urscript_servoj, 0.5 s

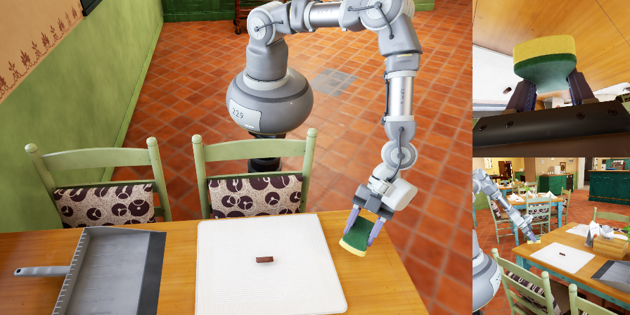R joints -90 68 -27 86 -25 21 100, 325 525 67, 56 4 -82, -7 100 0, 47. Torso joints 176. Camera 844 577 726, -55 -49 -67, -66 75 -2
servoj([-1.5654, 1.1939, -0.4663, 1.4981, -0.4277, 0.3750, 1.7372])
rq_move(127)
set_torso([0.176])

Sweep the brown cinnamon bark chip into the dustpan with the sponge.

servoj([-1.5383, 1.1543, -0.5042, 1.6489, -0.4670, 0.2130, 1.7022])
rq_move(132)
